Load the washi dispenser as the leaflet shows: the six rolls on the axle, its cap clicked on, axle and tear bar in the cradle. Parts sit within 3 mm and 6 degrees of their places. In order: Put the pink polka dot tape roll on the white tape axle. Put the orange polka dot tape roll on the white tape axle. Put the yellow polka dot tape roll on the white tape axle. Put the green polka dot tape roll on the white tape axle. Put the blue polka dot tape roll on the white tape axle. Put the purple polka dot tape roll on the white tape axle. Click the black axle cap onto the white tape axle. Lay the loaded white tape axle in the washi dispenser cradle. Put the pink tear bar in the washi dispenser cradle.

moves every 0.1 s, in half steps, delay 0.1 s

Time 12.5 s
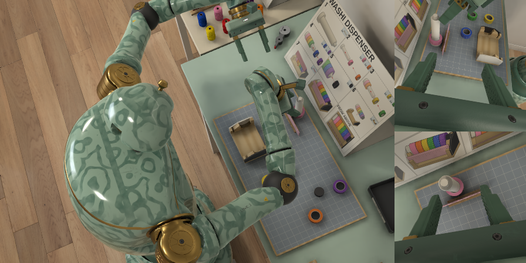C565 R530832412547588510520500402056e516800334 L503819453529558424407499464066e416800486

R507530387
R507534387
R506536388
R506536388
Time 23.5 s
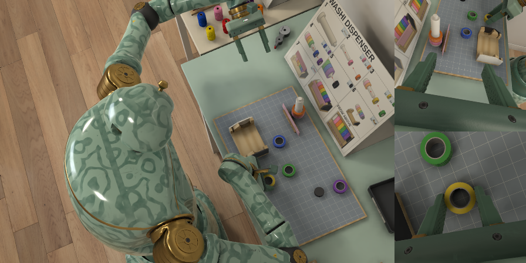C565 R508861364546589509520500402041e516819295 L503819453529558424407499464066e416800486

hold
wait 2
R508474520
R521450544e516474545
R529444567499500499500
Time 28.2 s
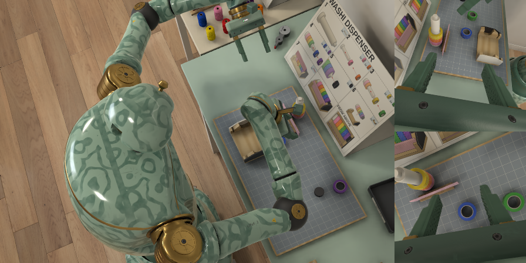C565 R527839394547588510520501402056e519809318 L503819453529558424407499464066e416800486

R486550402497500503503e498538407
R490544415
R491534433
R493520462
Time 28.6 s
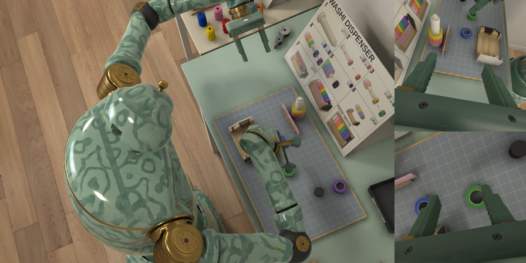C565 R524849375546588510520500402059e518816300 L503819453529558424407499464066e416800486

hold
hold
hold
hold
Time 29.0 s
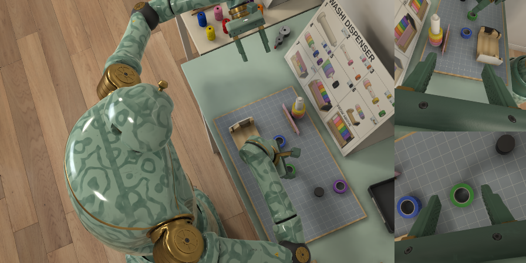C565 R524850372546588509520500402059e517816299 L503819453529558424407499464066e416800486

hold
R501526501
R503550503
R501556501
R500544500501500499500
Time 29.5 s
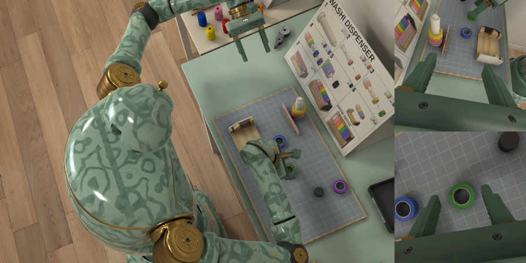C565 R524857372546589509520499402059e515821298 L503819453529558424407499464066e416800486

R500524500
R500508500
hold
R499500499500500500468
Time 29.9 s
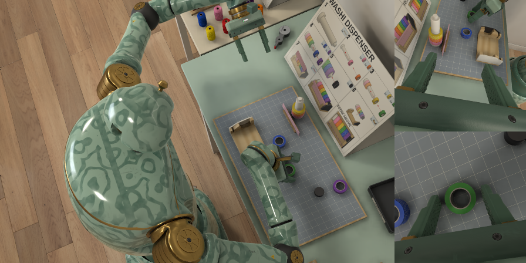C565 R525862373546588509520500402059e513823297 L503819453529558424407499464066e416800486

hold
hold
hold
hold
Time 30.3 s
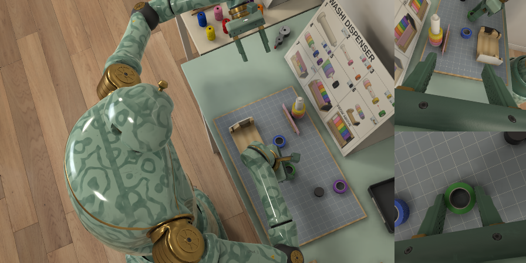C565 R524862372546588509520500402041e513823297 L503819453529558424407499464066e416800486

hold
R504472521
R507444544
R508434568
R509436581
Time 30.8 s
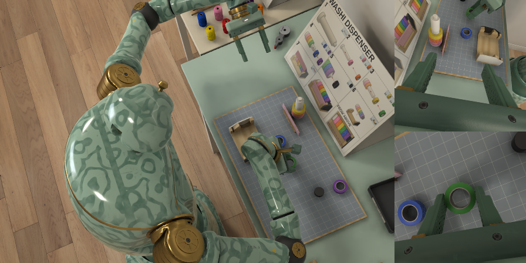C565 R526853381546588509519500402041e516818306 L503819453529558424407499464066e416800486

R512438586
R512438586
R512440586e490464585
R512442584
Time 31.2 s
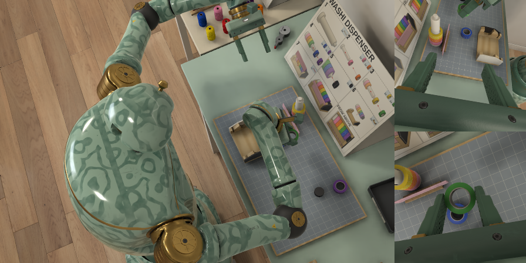C565 R528840399546589508519499402041e516809325 L503819453529558424407499464066e416800486

R509450572
R506458558
R505472540
R504482524
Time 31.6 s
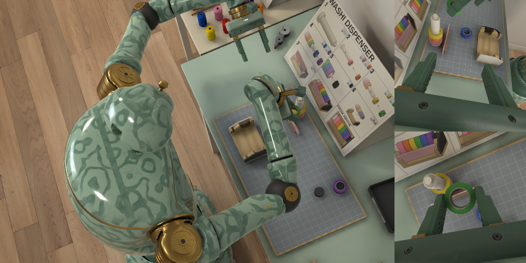C565 R530832412545589509519499402041e513802338 L503819453529558424407499464066e416800486

R501490510
R500496503501500499500
hold
hold
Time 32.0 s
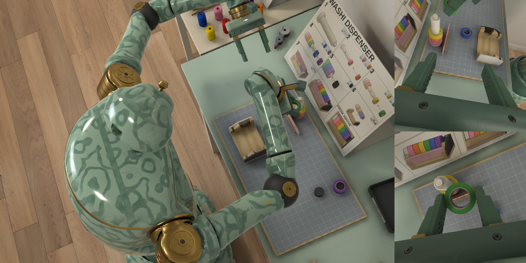C565 R530831413546588509520500402041e512802339 L503819453529558424407499464066e416800486

R514500523
R529502544
R529506547
R522510534
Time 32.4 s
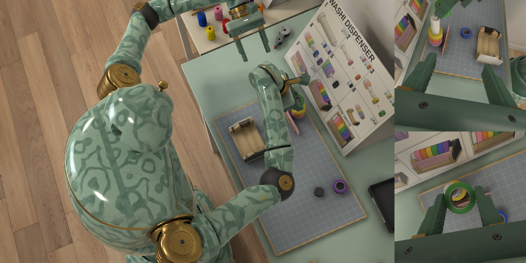C565 R534832420545589508519499402041e509800345 L503819453529558424407499464066e416800486

R513516516
R504524504
R500542500
R500554500
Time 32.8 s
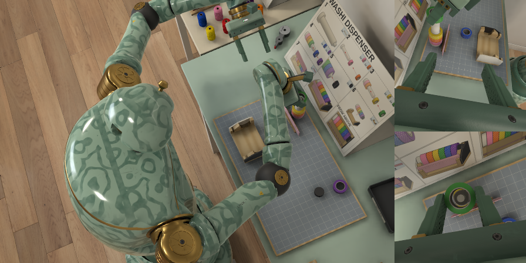C565 R536839422546588509519500402041e507801346 L503819453529558424407499464066e416800486

R499556499
R499546499500500500515
R499528499
hold
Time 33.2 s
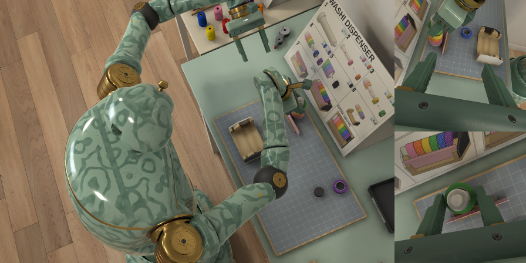C565 R536847422546588509519500402056e506805345 L503819453529558424407499464066e416800486

hold
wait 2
R490466496
R479434493
R466424477
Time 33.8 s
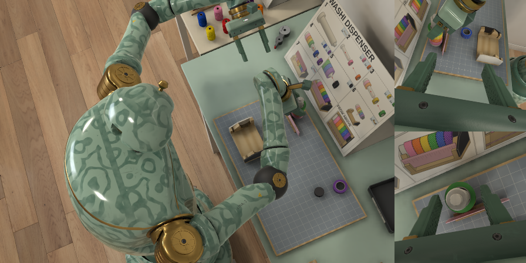C565 R535843422546588509520500402056e507804345 L503819453529558424407499464066e416800486

R458438460
R457484441
R460532430
R463562427
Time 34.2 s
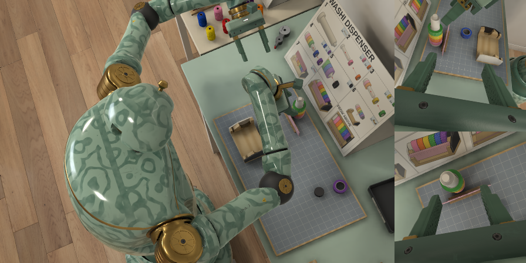C565 R526835413546588510520501402056e511807337 L503819453529558424407499464066e416800486

R466568430499500501500
R471560439
R478548452
R486528474
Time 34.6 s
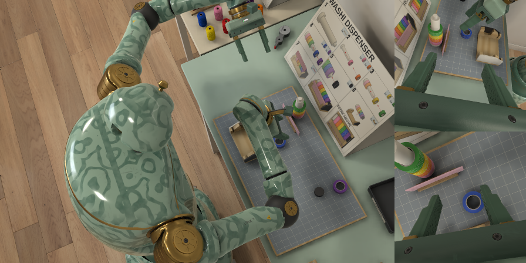C565 R520848400546588510520501402056e513816325 L503819453529558424407499464066e416800486

R494510491
hold
hold
R499524499
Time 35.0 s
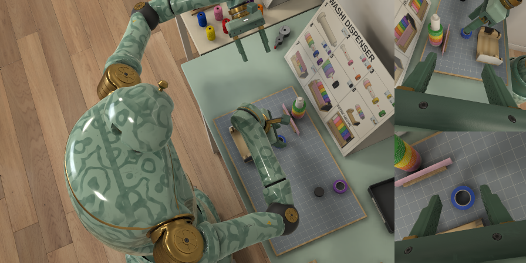C565 R519850398546588509520500402056e512817324 L503819453529558424407499464066e416800486

R497550500
R497556500
R497544500
R499524499
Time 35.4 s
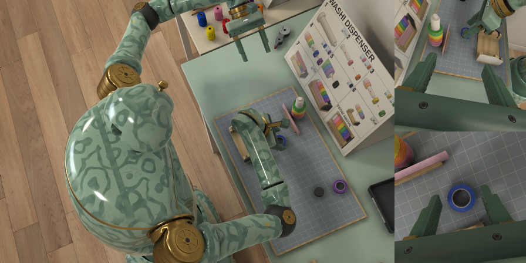C565 R519860398546588509520500402056e510822323 L503819453529558424407499464066e416800486

R499508499
hold
R497498500500500500471
hold
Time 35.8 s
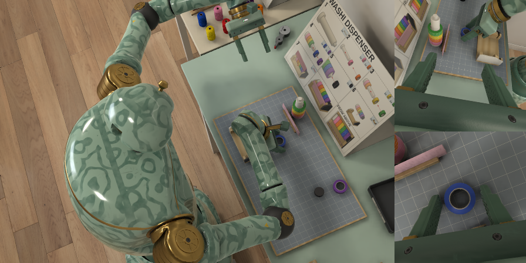C565 R519862398546588509520500402056e509822323 L503819453529558424407499464066e416800486

R500498500
hold
hold
hold
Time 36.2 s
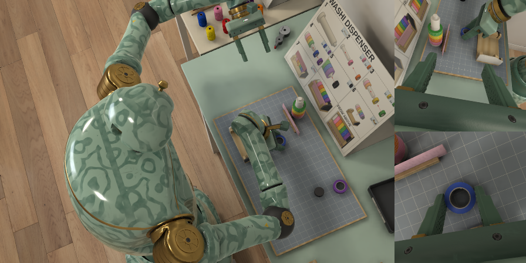C565 R519862398546588509520500402041e510822323 L503819453529558424407499464066e416800486

R506470509
R514440520
R524422533
R529418541
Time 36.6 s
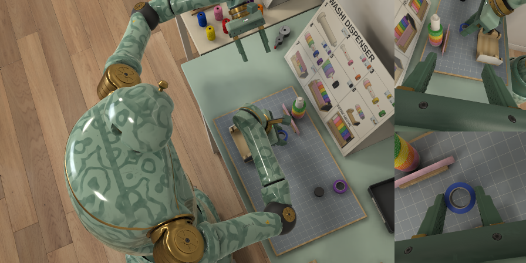C565 R522852401546588509520500402041e511817327 L503819453529558424407499464066e416800486

R531420543
R529426541501500499500e501456541
R525436534e498464535
R518448527
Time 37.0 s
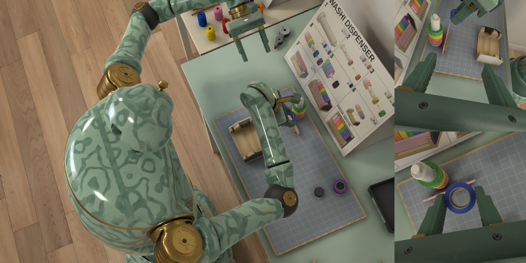C565 R528836410546589509520500402041e512807336 L503819453529558424407499464066e416800486

R514464520
R510476513
hold
hold
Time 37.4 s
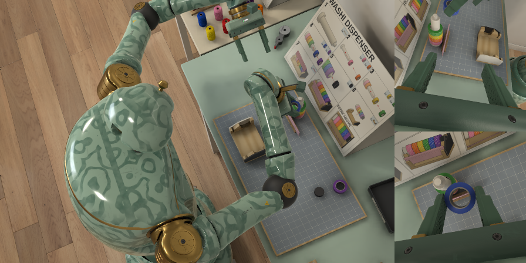C565 R530831413546588509520500402041e512803339 L503819453529558424407499464066e416800486

hold
R515500524
R529500547
R529504547
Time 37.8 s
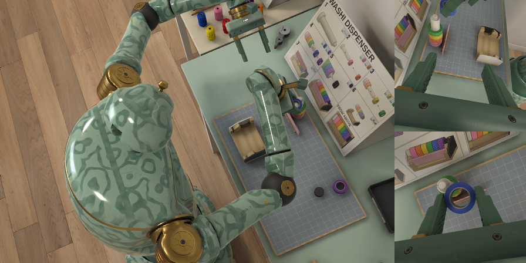C565 R533831418545589509519500402041e510801343 L503819453529558424407499464066e416800486

R521508533
R511516517
R503524506
R500534500
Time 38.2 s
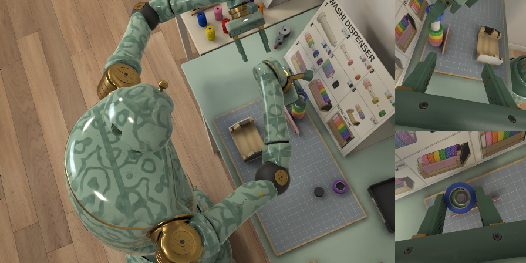C565 R536835422546588509520500402041e507801346 L503819453529558424407499464066e416800486

R500540500
R500536500
R499530499500500500515
R499518499
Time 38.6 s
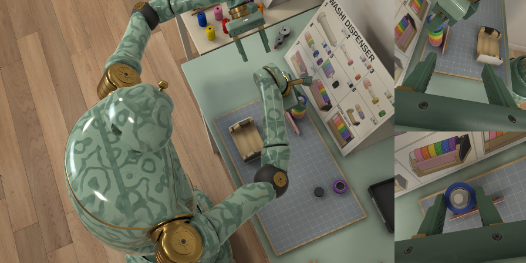C565 R536843422546588509520500402055e506804346 L503819453529558424407499464066e416800486

hold
hold
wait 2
R500462497
R502424493
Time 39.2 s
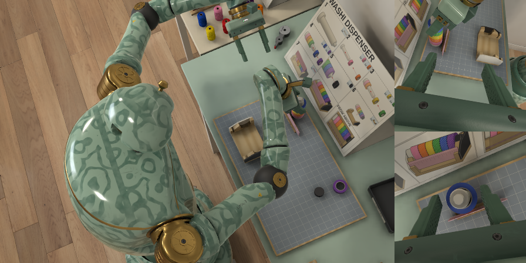C565 R536843422546588509520500402056e507804346 L503819453529558424407499464066e416800486

R510414470
R521432444
R532472418
R539510406
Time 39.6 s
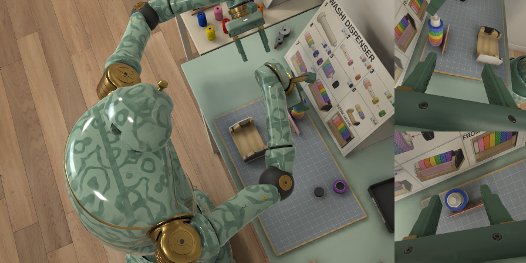C565 R539827415546588510520501402056e513801338 L503819453529558424407499464066e416800486

R539536400
R538542401
R537544400
R537544400
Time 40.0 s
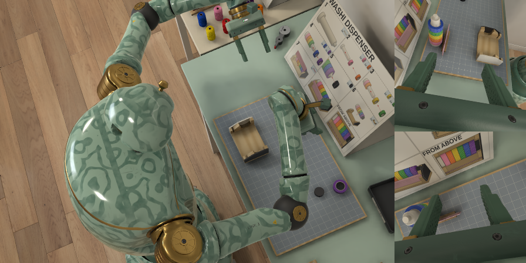C565 R547834394546588510520501402056e519809317 L503819453529558424407499464066e416800486

R538542401
R538542401
R538542401
R538540404e486522411
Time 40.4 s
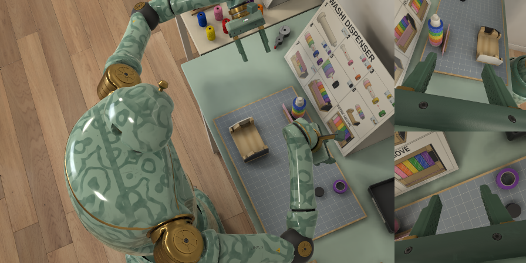C565 R555843374546588510520500402056e519814297 L503819453529558424407499464066e416800486

R534534417
R523528435
R513516462
hold
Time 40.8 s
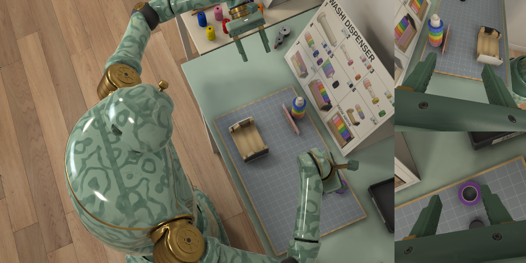C565 R561850358546588509520500402056e516816284 L503819453529558424407499464066e416800486

hold
hold
hold
R500524500
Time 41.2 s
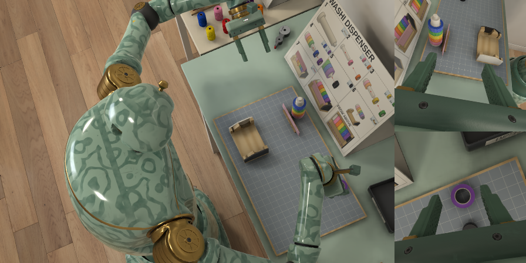C565 R562850357546588509519500402056e516816284 L503819453529558424407499464066e416800486

R501548501
R501556501
R500544500
R499526499
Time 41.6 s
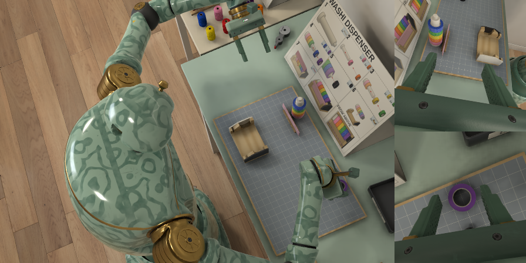C565 R562859357546588509519500402056e514820284 L503819453529558424407499464066e416800486

hold
hold
R500498500500500500470
hold
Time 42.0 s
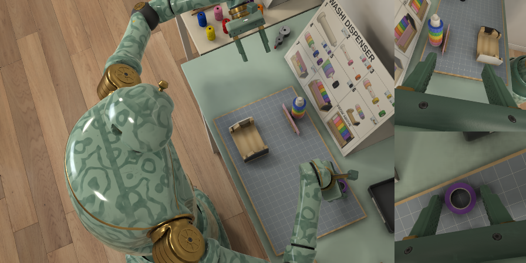C565 R562862357546588509519500402056e513821284 L503819453529558424407499464066e416800486

hold
hold
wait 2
R486476520
R474454542
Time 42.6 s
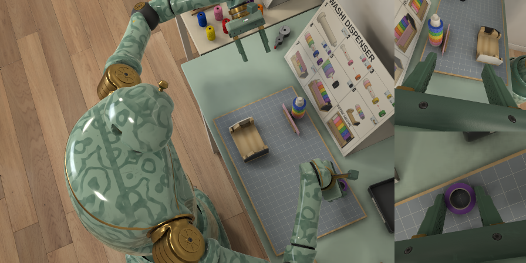C565 R562861357546588509519500402041e514820285 L503819453529558424407499464066e416800486

R464446563
R455452574
R452456580
R452458580
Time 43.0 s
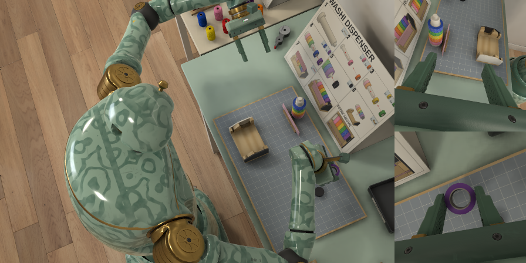C565 R553850374546588509519500402041e517818299 L503819453529558424407499464066e416800486

R452458583
R451458581
R451458581e492480586
R452458580
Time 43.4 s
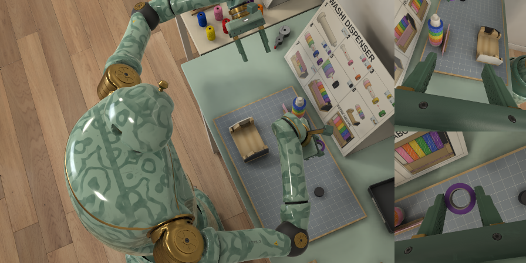C565 R544842389546588509519500402041e517814317 L503819453529558424407499464066e416800486

R454460579
R455462574
R462466565
R470472552
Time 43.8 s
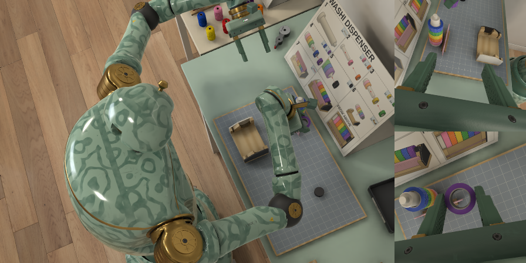C565 R535834405546588509519500402041e513807333 L503819453529558424407499464066e416800486

R478482535
R484488521
R493494510
R497496503
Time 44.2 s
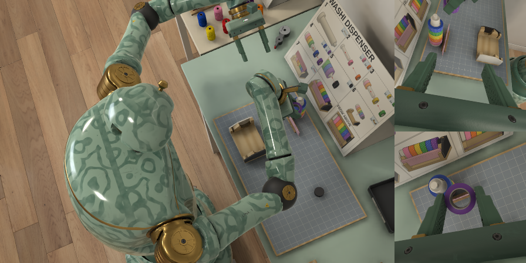C565 R530831412546588509520500402041e511805339 L503819453529558424407499464066e416800486

hold
hold
R514500526
R528502551
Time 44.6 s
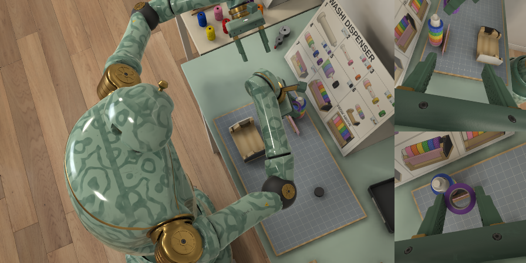C565 R532831414546588509519500402041e510804340 L503819453529558424407499464066e416800486

R528506551
R519510537
R510516519
R503522506
